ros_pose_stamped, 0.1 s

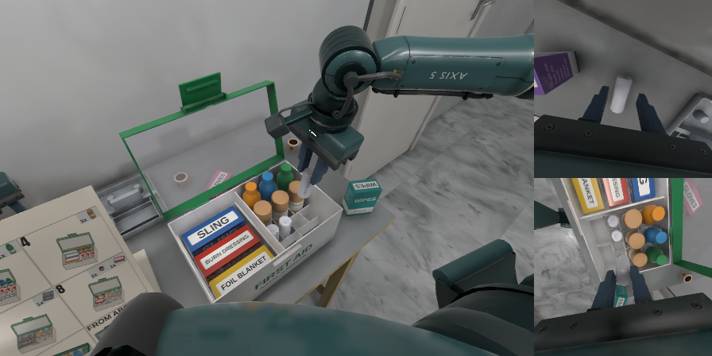R 378 -229 216, 12 4 -99, 96 25 12, 24. L 599 363 65, 0 2 -100, 42 -91 -1, 45. Base. Head -22 47. Camera 103 -30 553, 63 -26 -73, -38 -92 0
right_pose: {position: {x: 0.3781, y: -0.2291, z: 0.2156}, orientation: {x: 0.611, y: 0.789, z: 0.050, w: 0.036}}
right_gripper: {position: 0.0244}
left_pose: {position: {x: 0.5985, y: 0.3630, z: 0.0649}, orientation: {x: -0.976, y: -0.216, z: -0.003, w: 0.008}}
left_gripper: {position: 0.0447}
base: {forward: 0.0000, left: 0.0000, turn_left: 0.000}
head: {pan: -0.392, tilt: 0.822}

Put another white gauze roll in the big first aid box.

right_pose: {position: {x: 0.3771, y: -0.2268, z: 0.1946}, orientation: {x: 0.608, y: 0.792, z: 0.057, w: 0.025}}
right_gripper: {position: 0.0199}
left_pose: {position: {x: 0.6012, y: 0.3641, z: 0.0479}, orientation: {x: -0.978, y: -0.208, z: -0.003, w: 0.008}}
head: {pan: -0.390, tilt: 0.821}
